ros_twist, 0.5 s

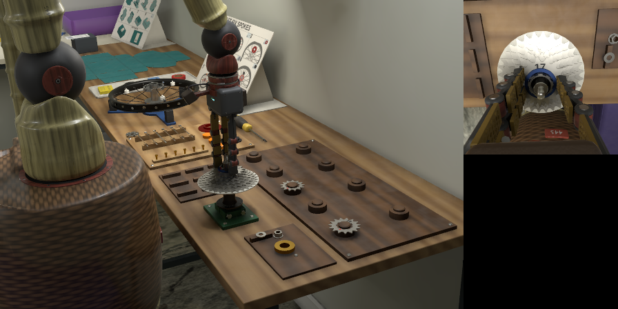R 382 51 936, -1 0 -100, 9 -100 0, 43. Camera -1 -1190 1487, 28 88 -38, 94 -32 -6

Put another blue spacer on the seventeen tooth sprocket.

twist: {linear: {x: 0.001, y: -0.001, z: 0.012}, angular: {x: 0.00, y: 0.00, z: 0.00}}
gripper: {position: 0.053}
